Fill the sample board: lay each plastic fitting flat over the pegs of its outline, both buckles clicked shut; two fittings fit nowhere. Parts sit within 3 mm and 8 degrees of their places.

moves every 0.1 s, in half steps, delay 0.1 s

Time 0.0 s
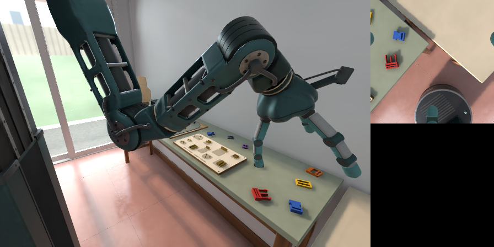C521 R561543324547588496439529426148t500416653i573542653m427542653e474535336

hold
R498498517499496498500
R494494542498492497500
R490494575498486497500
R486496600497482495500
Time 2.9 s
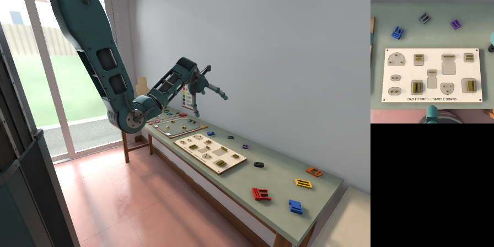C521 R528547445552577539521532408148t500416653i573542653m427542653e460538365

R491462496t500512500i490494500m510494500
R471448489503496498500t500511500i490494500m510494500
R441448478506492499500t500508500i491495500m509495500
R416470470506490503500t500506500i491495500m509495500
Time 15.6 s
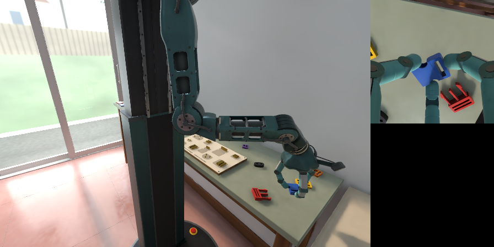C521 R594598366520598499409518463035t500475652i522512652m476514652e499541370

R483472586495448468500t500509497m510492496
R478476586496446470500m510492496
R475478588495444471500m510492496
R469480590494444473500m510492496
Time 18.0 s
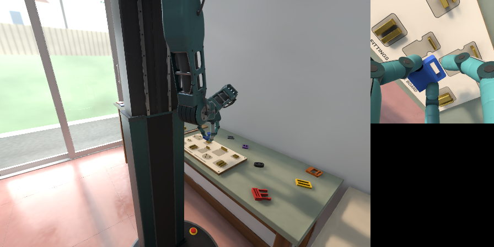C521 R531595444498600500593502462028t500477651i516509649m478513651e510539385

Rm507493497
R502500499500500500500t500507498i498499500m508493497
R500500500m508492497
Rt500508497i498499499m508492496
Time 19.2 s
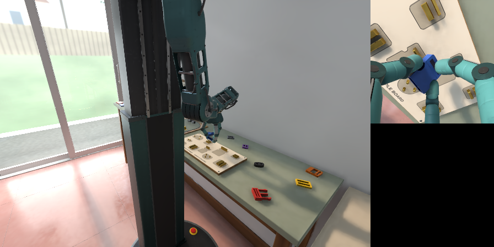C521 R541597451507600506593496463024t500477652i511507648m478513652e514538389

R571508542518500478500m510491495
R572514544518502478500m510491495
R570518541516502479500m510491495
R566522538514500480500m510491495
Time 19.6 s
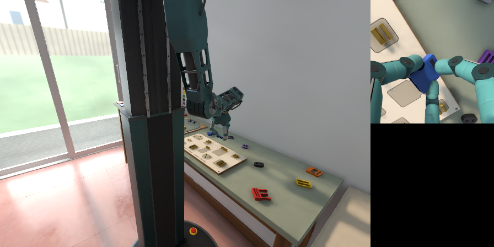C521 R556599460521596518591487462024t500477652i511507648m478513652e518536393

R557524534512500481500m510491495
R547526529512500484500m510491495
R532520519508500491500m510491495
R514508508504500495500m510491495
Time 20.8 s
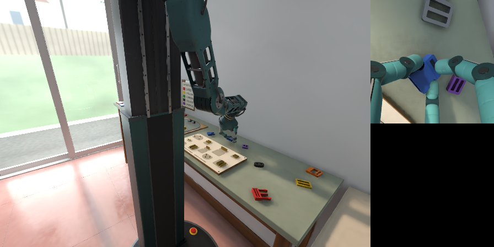C521 R568607468534590526589479459024t500477652i511507648m478513652e523533398

R501516502m510491495
R500510500m510491495
R499508498m510491495
Rm510491495
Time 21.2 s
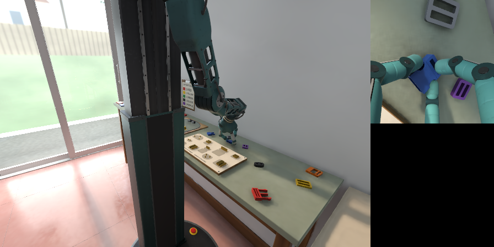C521 R568610468534590526589479459024t500477652i511507648m478513652e524533398

Rm510491495
Rm510491495
Rm510491495
Rt500506498m507494497
Rt500502499m502498499
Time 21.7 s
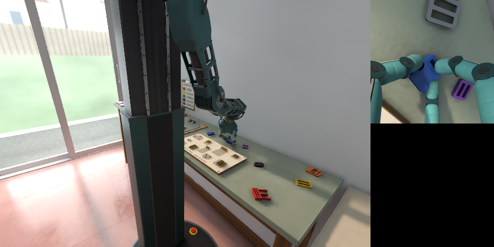C521 R568610468534590526589479459024t500477652i511507648m478513652e524533398

Rt500499500i501500500m499500500
Rt500499500i502501500m499501500
Rt500498500m499501500
Rt500498500i503502501m498501500
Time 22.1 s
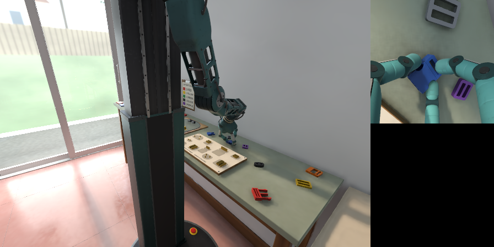C521 R568610468534590526589479459029t500474653i513507648m475514652e524533398

Rt500494500i508505502m495503500
Rt500492500i512507503m494504500
Ri512507503m496502500
Rt500495500
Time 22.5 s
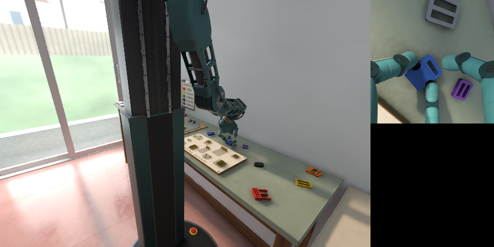C521 R568610468534590526589479459046t500468652i525514651m471517652e524533398

Rt500496500i505503501m499501500
hold
R498500501i502501501
hold
R500498500t500503500i496498499m505497499
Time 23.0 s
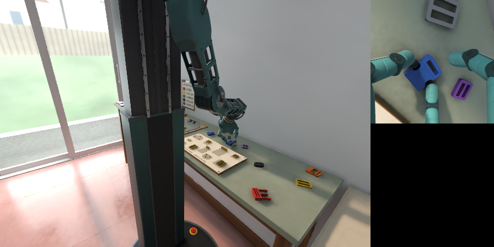C521 R568610468534590526589479459051t500466652i529517652m470517652e524533398

R500492500t500507498i491495497m509495497
R500484500t500509497i489494496m511493496
R500472500t500498501i504502501m497502501
R500462500
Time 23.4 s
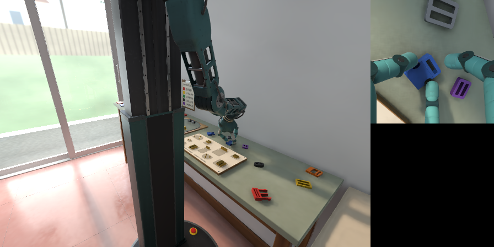C521 R568607468534590526589479459035t500472650i521512650m478513650e523533397

R502456499
R502460499
R500476500
R500492500
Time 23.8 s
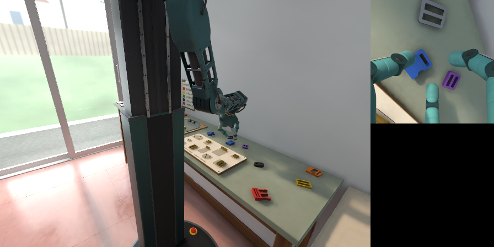C521 R568599468534590526589479459049t500467652i528516652m472516652e522534396

hold
hold
R500488500506510503500t500501500
R498480501511522507500t500504499i496497499m505497499
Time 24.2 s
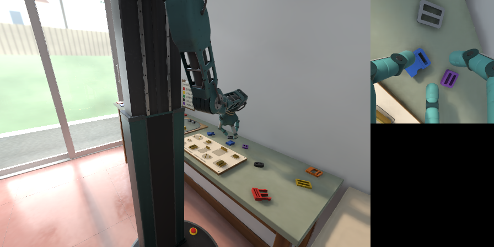C521 R568598468534590527588480457049t500467652i528516652m471517652e521535396

R497480499513534515500t500501500i500500501m501500500
R496484498515542522500t500499500
R496490498514548524500
R497494499511550526500
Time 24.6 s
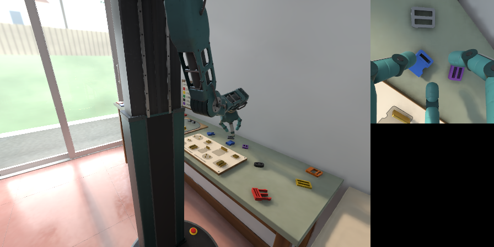C521 R567595468528593526570499429048t500468652i528516653m473516652e519536392

R498498501504548528500
R500498500498548529500
R500500500494548529500
R498502501489548529500
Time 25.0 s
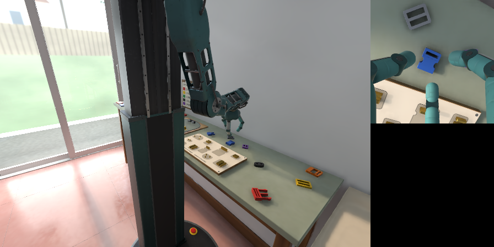C521 R567595468517597518544509411048t500467652i528516653m472516652e520536393

R498506501485544527500
R498508501483540523500
R498514501483532519500
R498516501487524514500
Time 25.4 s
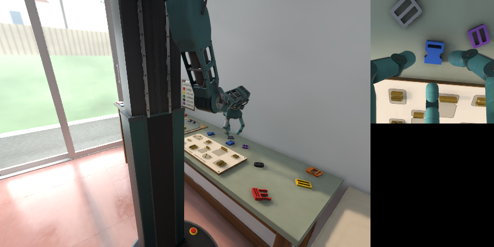C521 R566597467503600504515503401048t500467652i528516653m472516652e524533398

R500510500492512507500
hold
R499500498500500500500
hold
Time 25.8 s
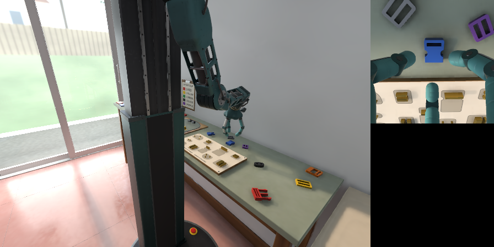C521 R566598467500600500510500400048t500467652i528516653m472516652e525532400

R502504499
R504516500
R507532500
R507540500
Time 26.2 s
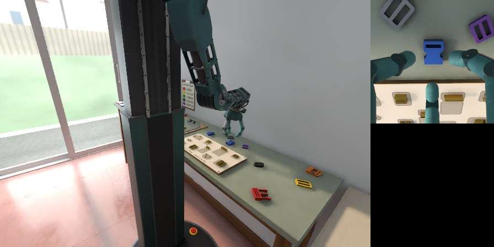C521 R567601467500600500510500400048t500467652i528516653m472516652e526531401

R507540500
R503536501
R500534500
R500524500
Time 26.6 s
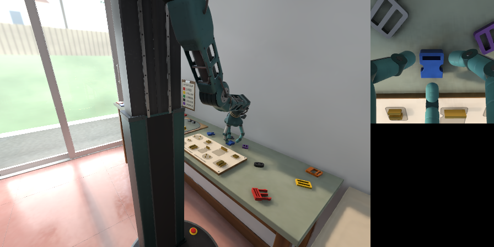C521 R568609467500600500510500400048t500467652i528516653m472516652e529529403

R500516500
R499508498499500498500
hold
hold
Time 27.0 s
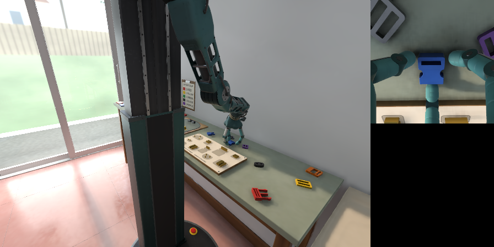C521 R568612467500600500510500400048t500467652i528516653m472516652e529529404

hold
R500502500t500505500i495497499m504498500
Rt500510500m508495500
Rt500504500i495497499m503498500
Rt500505500i496498500m504498500
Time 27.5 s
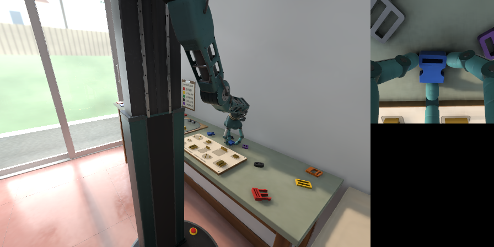C521 R568612467500600500510500400038t500474653i525514652m477513652e529529404

Rt500502499i497498499m503498499
Rt500506498i493496497m507496497
Rt500509496i489493495m511494495
hold
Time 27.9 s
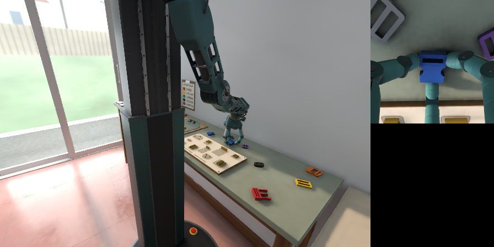C521 R568612467500600500510500400035t500475652i523513652m478512651e529529404

hold
R500502500m508495497
hold
R500502500
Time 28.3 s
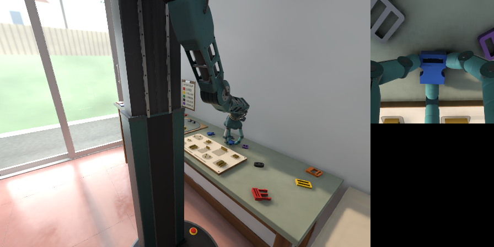C521 R568612467500600500510500400034t500475652i523513652m478512651e529529404

hold
hold
R500502500
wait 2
R500492500
R497476499
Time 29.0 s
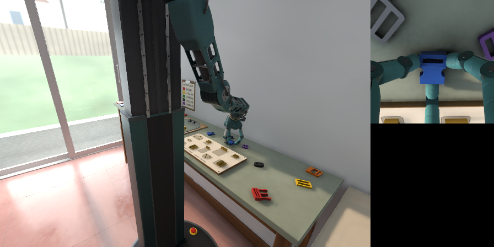C521 R568611467500600500510500400034t500475652i523513652m479512651e529529404

R486452496505498497500
R469432490510498494500
R443428477517498490500
R424432468521498488500
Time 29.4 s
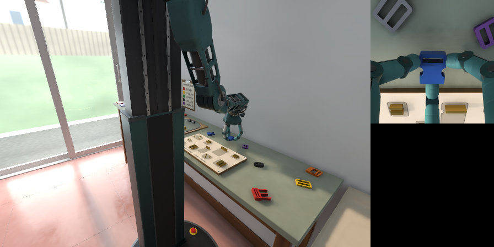C521 R564601466504600505511505401034t500475652i523513652m479512651e519536393

R412446459517498490500
R407458454513498495500
R407472450504498500500
R409486446496498505500
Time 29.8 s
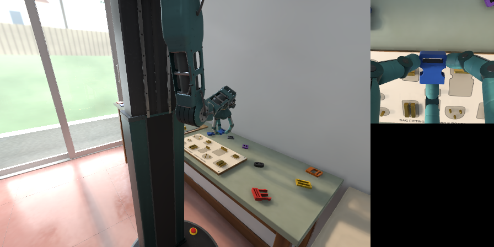C521 R546590458510598517513515402034t500475652i523513652m479512651e503541375

R419508447488496507500
R431526452483496510500
R453540467484498509500
R478544482489500504500
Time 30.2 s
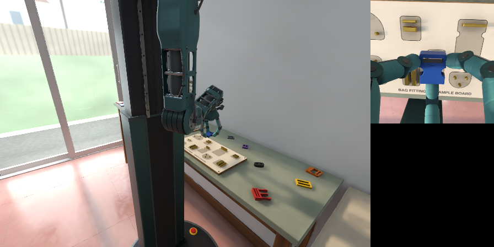C521 R530593447505600508515507401034t500475652i523513652m479512651e498541367

R493530495
R499510498
hold
hold
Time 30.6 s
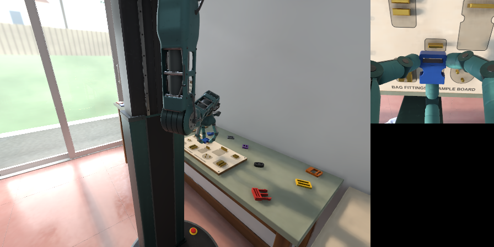C521 R528598446504600505514504401034t500475652i523513652m479512651e498541367

R502510499502500499500
R504522500501500497500
R503528498500500496500
R504526500i490493496
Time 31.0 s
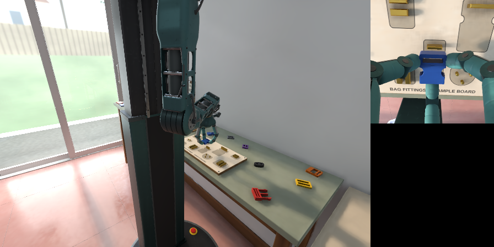C521 R528601445505600505515504401034t500475652i523513652m479512651e498541366

R502522499i490493496
R500516500i490493496
R500512500i490493496
R500510500i490493496
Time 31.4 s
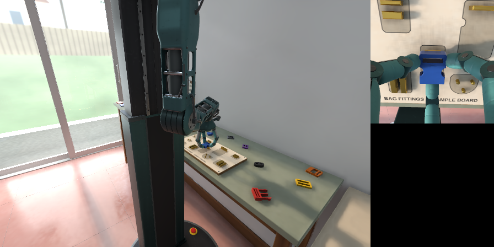C521 R529605445506600505515504401034t500475652i523513652m479512651e498541367

R500508500i490493496
R500508500i490493496
R500508500i490493496
R500508500i490492496
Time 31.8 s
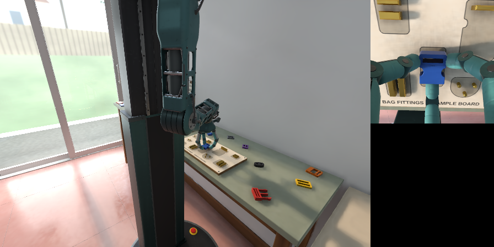C521 R529607445506600505515504401034t500475652i523513652m479512651e498541367

R500508500i490492496
R500506500i490492496
R500504500i490492496
Ri490492495
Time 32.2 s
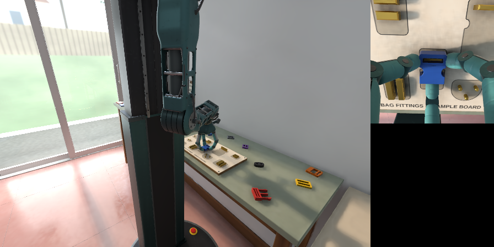C521 R529608445506600505515504401034t500475652i523513652m479512651e498541367

R500500500500498500500i490492495
Ri490492495
Ri491492496
Rt500506498i493494497m506497498
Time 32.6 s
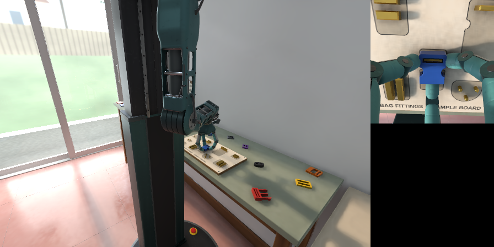C521 R529608445506600505516504401035t500475652i523513652m478512652e498541367

Rt500502499i498498499m502499499
Rt500499500i501500500m499500500
Rt500499500m499501500
Rt500498500i501501500m499501500
Rt500498500i502501500m498501500
Rt500498500i502501500m498501500
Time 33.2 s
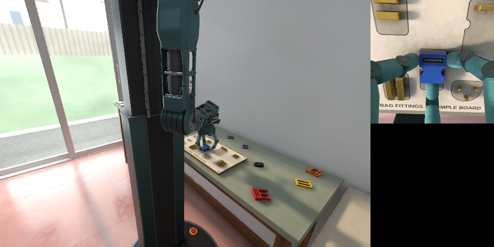C521 R529608445506600505515504401039t500472652i525514652m477513652e498541367

Rt500498500m498501500
Rt500498500m498501500
R500494500
R500488500
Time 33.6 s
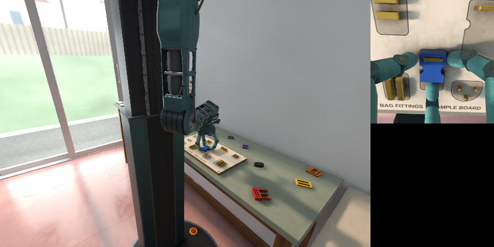C521 R529608445506600505515504401044t500469652i527515652m474515652e498541367

R500478500
R500468500m499501500
R500464500t500499500
R500468500
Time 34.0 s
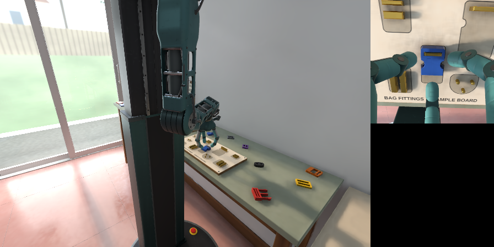C521 R529602445506600505515504401045t500469652i527515652m473515652e497541366

R500480500
hold
hold
hold
R523488496510498494500t500501500
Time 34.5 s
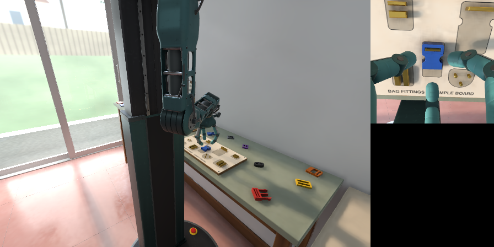C521 R529600445506600505515504401046t500468652i527515652m473516652e497541366

R548478491521494488500t500503499i496498499m504498499
R576480484527490482500t500501500i499499500m501500500
R597484476525488476500i499499500
R608490468516486475500t500504499i495497498m504498499
